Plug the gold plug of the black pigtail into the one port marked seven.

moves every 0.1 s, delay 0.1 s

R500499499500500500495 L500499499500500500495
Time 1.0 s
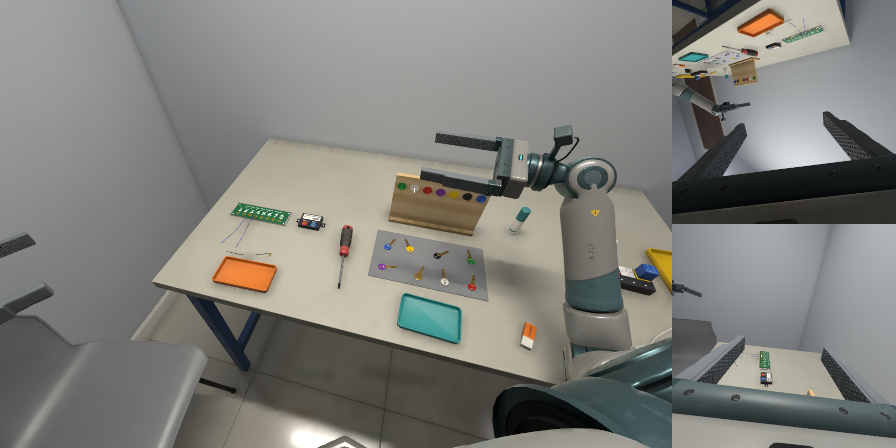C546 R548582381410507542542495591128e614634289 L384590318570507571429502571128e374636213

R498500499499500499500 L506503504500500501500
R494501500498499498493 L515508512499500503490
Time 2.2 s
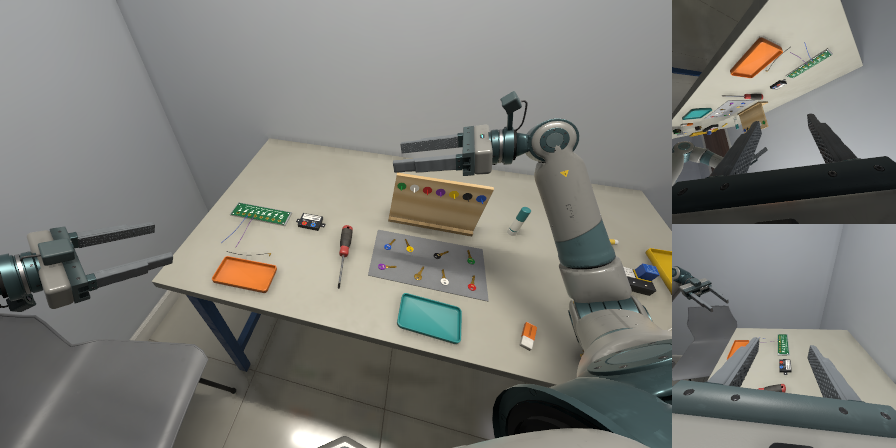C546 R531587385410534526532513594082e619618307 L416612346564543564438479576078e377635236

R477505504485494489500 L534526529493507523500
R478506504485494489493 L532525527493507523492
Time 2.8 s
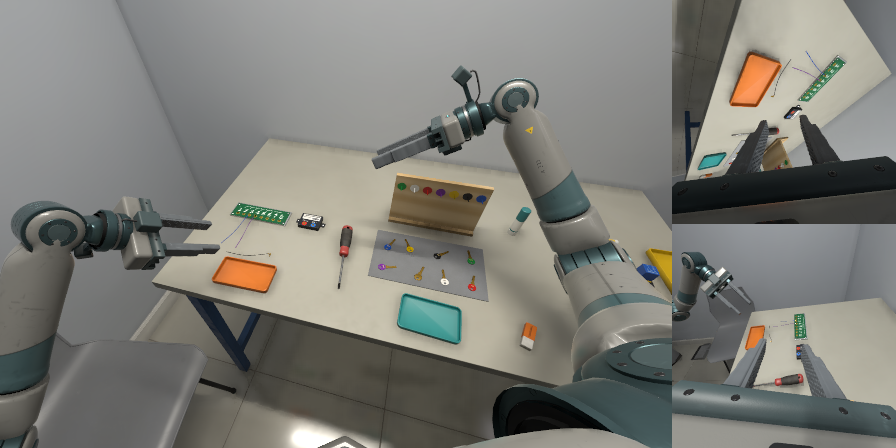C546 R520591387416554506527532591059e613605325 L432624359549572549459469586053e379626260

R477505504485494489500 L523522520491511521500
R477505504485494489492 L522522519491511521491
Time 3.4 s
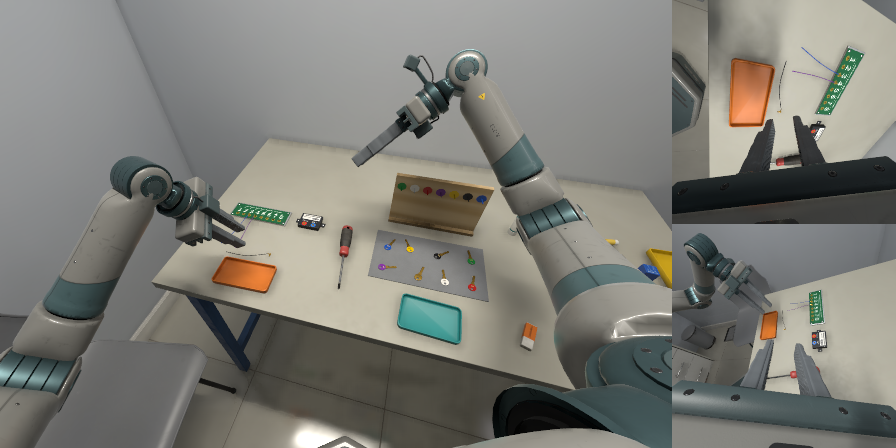C546 R510594389426566485526549584035e600597338 L442635368531590530484473595032e387616279

R473506504484494489500e462469529 L515522513489513518500
R472506505485494489491e462466527 L514523512488513517500
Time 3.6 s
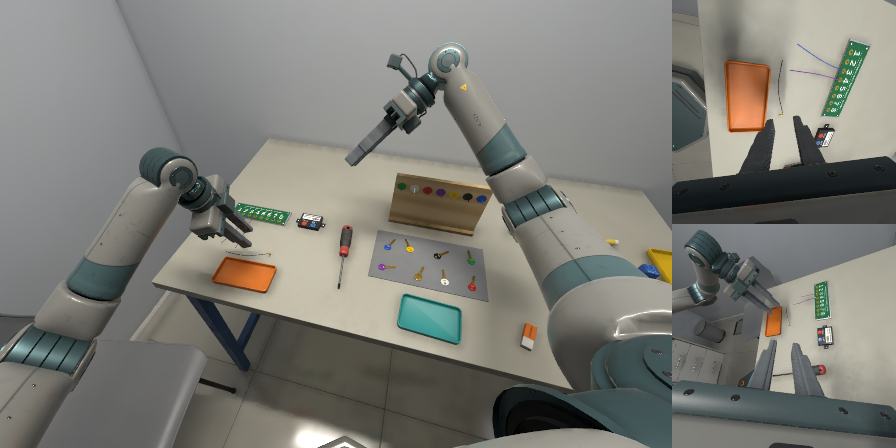C546 R506595390431568476526555580025e593593343 L444638370523595523494478597032e391612286

R470507505485495489500e458464527 L513525510488513517500
R467508506484495489500e452460526 L511526509487513516500
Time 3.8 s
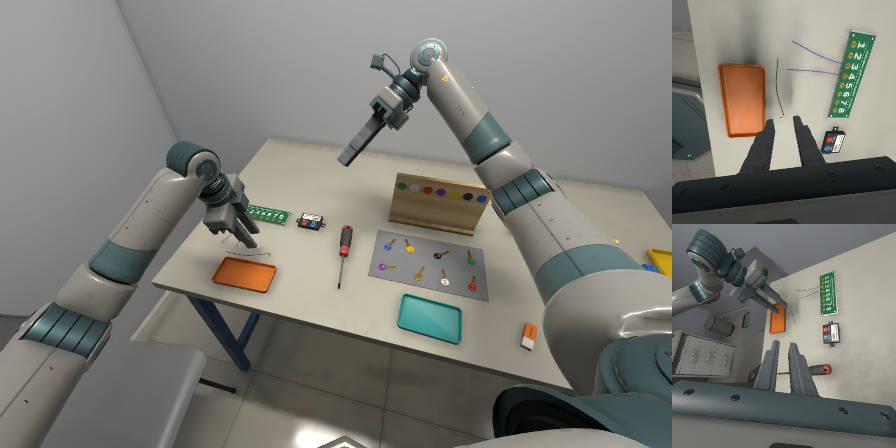C546 R500596391437570465527561574016e585585350 L448643373514598513505487599032e399606295

R467508506486495489500e450462522 L508525506489512514500
R469507506488496491500e451464519 L505523504492509511500
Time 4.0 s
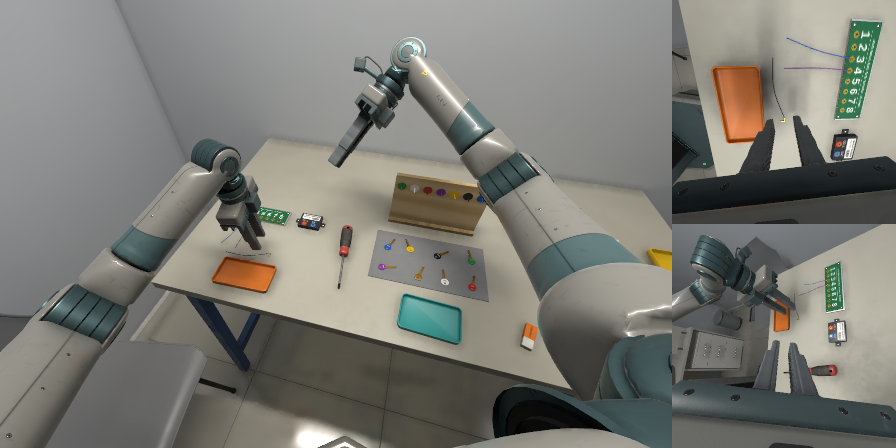C546 R496598392441570459528565570016e581582352 L449647374508600506511493599032e402605297

R477505504492497493500e461474512 L502517501495505507500
R486502501496499496500e476484507
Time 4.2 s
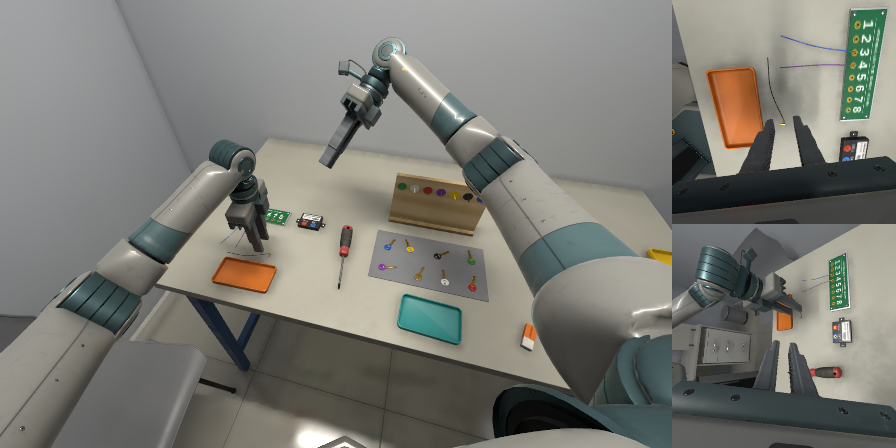C546 R491599393447569451530569566016e570574356 L450651375501600501517499598032e408602301

hold
R498499499
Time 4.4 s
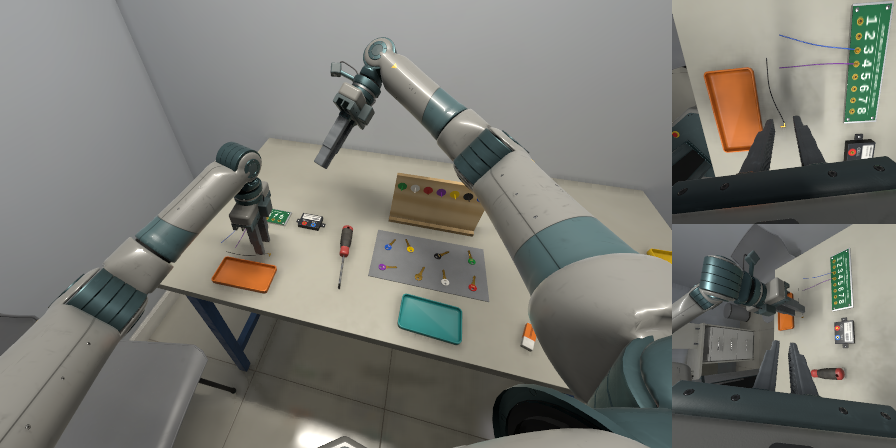C546 R490600394448569450531570565016e569573356 L450652375500600500517500598032e409601302

hold
hold
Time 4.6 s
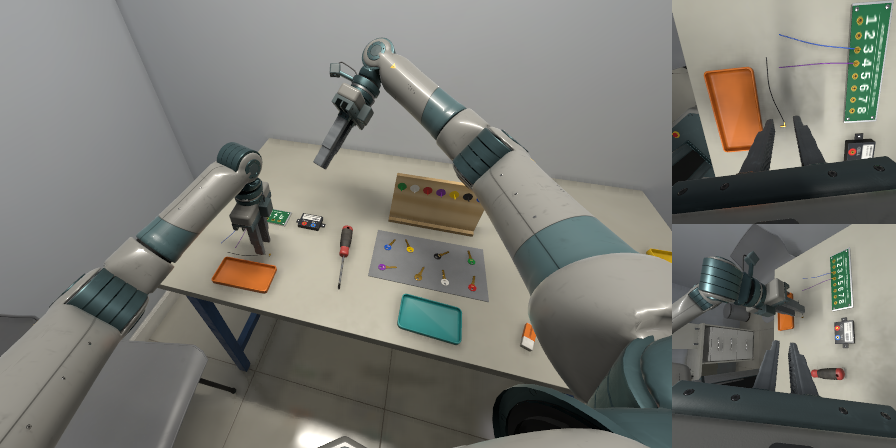C546 R489600394448569450531570565016e568573357 L450652375500600500518500598032e409601302

hold
hold
R499498497
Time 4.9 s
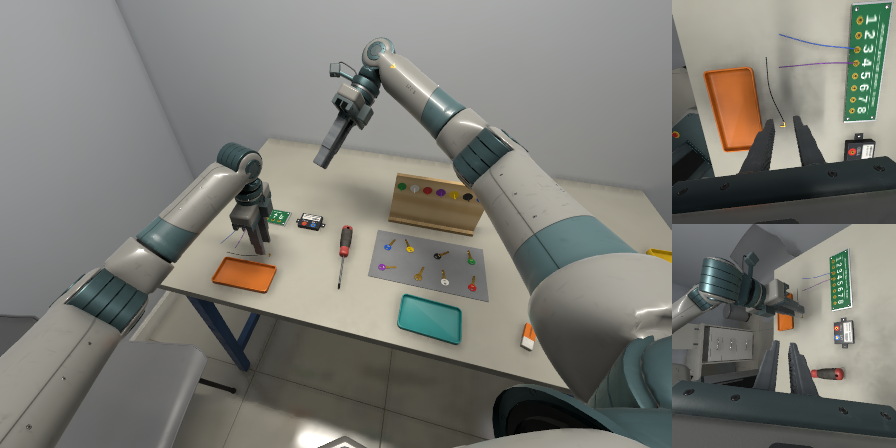C546 R489600394448569450531570565016e568573357 L450652375500600500518500598032e409601302

R499497496 L499498497
hold
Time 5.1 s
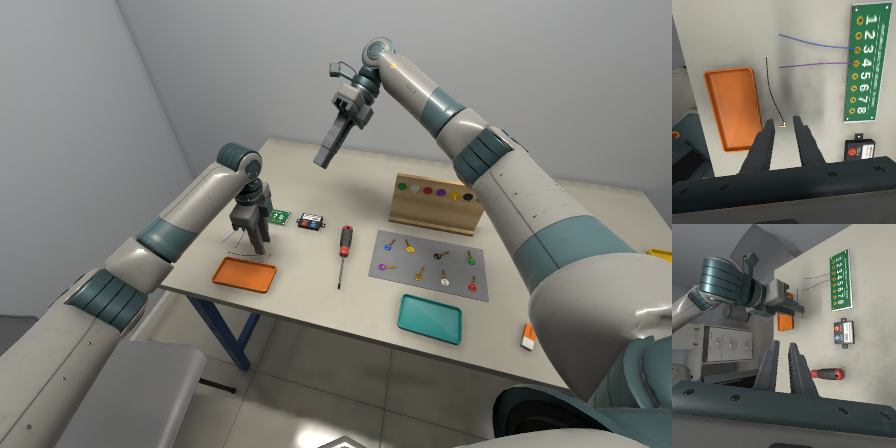C546 R489600394448570450531569565016e568573357 L450652375500600500517500598032e409601302

hold
hold
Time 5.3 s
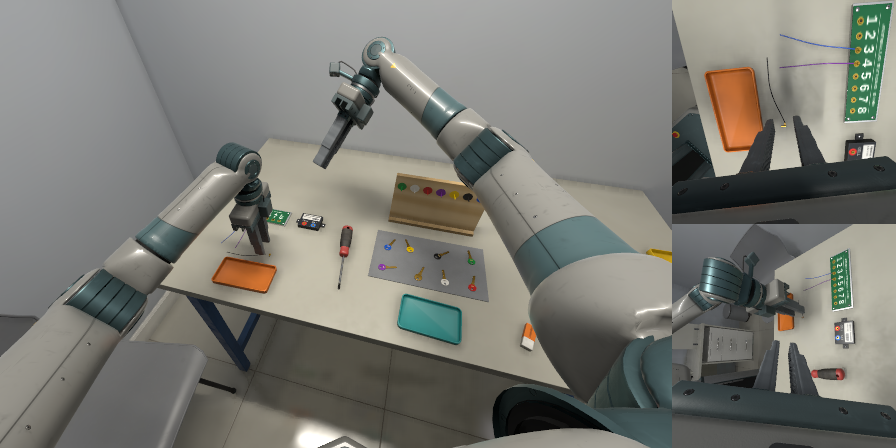C546 R489599394448570450531569565016e569573357 L450652375500600500517500598032e409602302

hold
L499506499500503500491
L499512500500505500500
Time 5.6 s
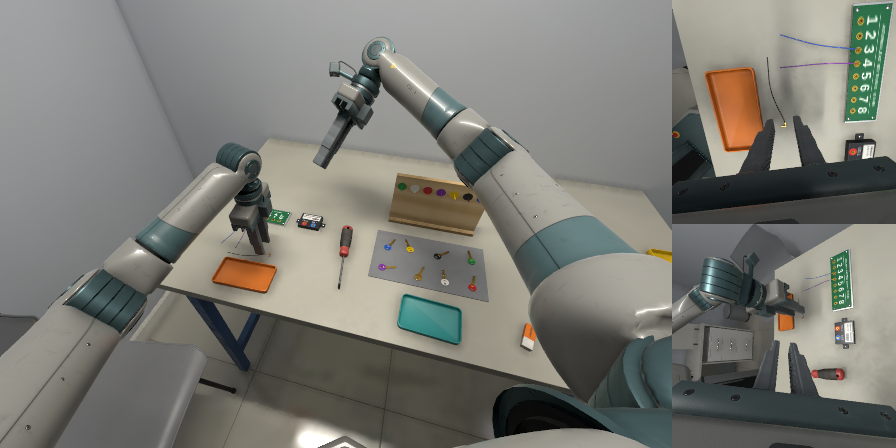C546 R489599394448569450531569565016e569573356 L450652375500600500518500598032e409602302

L499517500500506500500
L500516500
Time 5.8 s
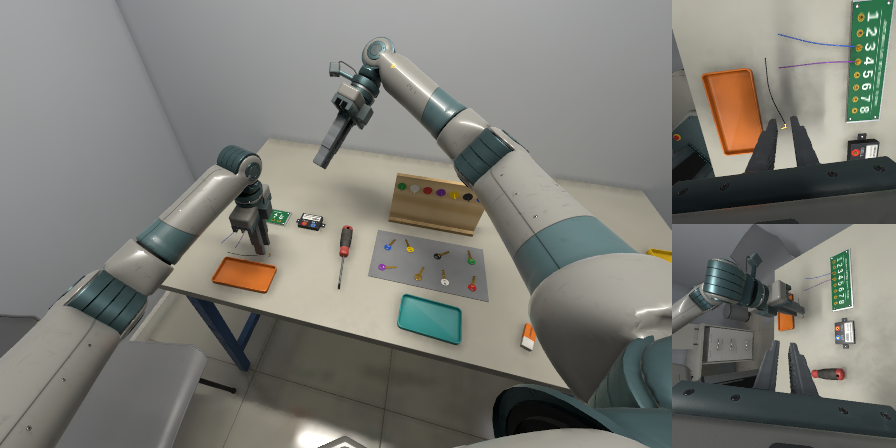C546 R489599394448569450531569565016e569573357 L450655375500600500521500598023e409602301

L500513499
L500510499
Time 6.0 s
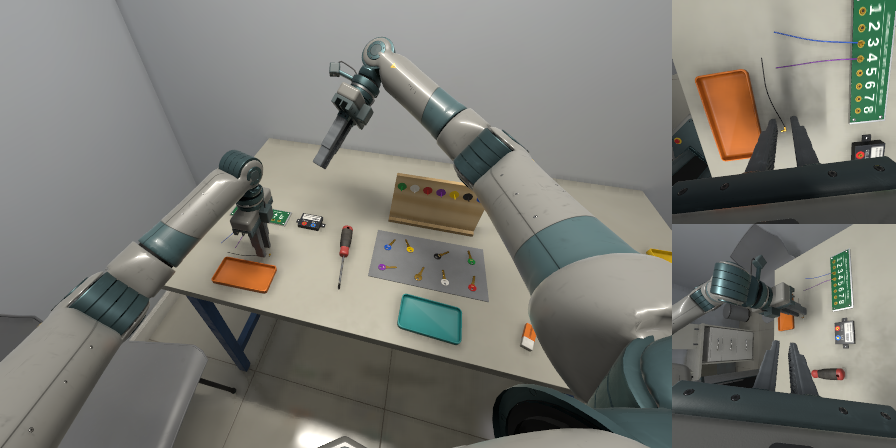C546 R489599394448569450531569565016e569573356 L450658375500600500523500597023e409603301

L499507499501501499500
L499505499
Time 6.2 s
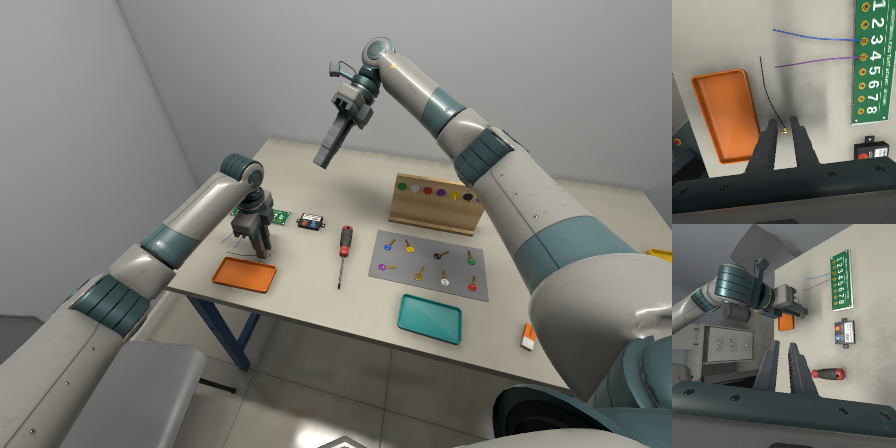C546 R489599394448569450531569565016e569573356 L450659375500600500523500597023e410604301

hold
L499500498500500500500
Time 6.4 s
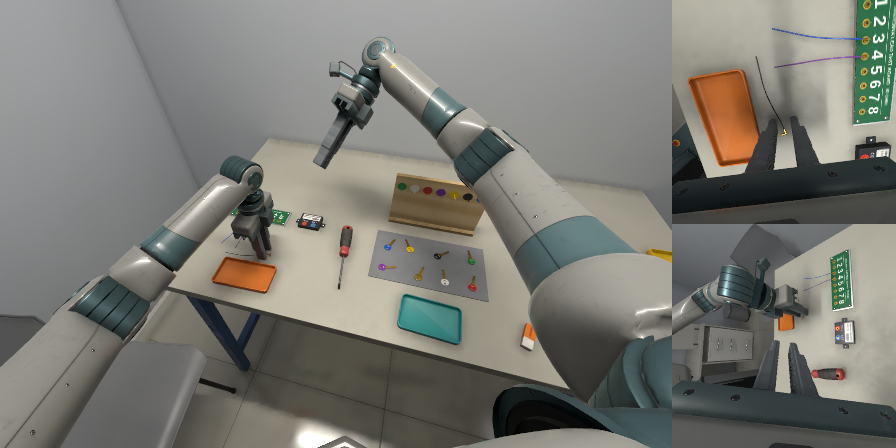C546 R489599394448570450531569565016e569573357 L450660375501600500524500597023e409604300

hold
hold
L500500499500500500478
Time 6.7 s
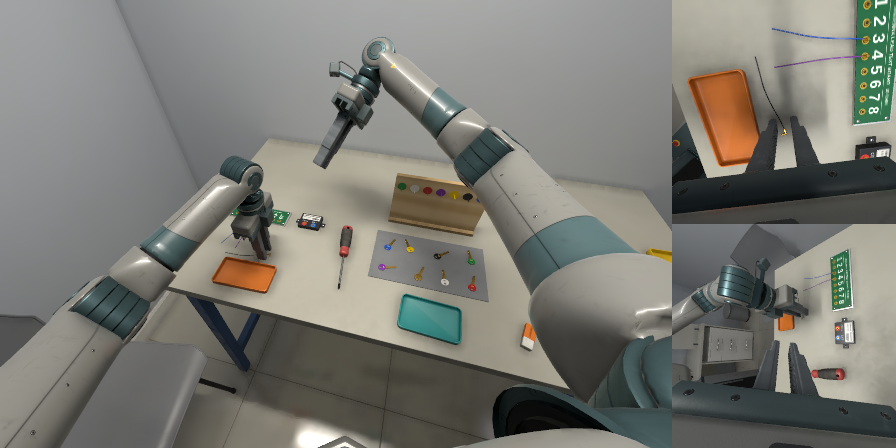C546 R489599394448569450531569565016e569573357 L450660375500600500524500597023e409604300

hold
hold
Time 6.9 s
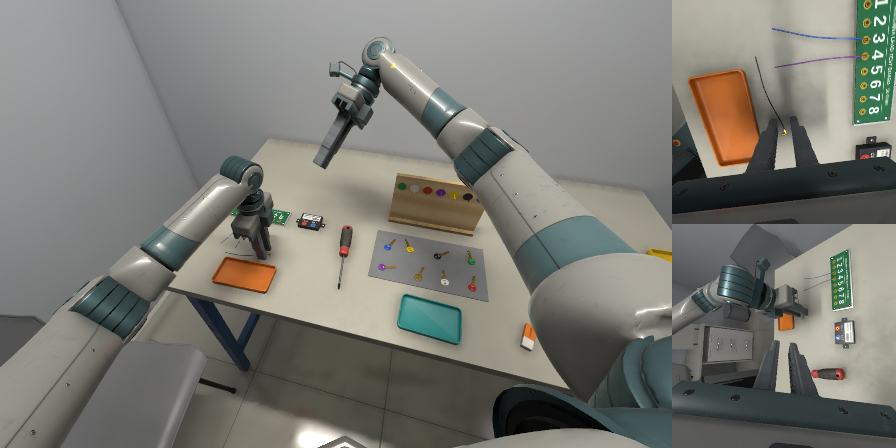C546 R489599394448570450531569565016e569573357 L450660375500600500524500597001e409604300

hold
hold
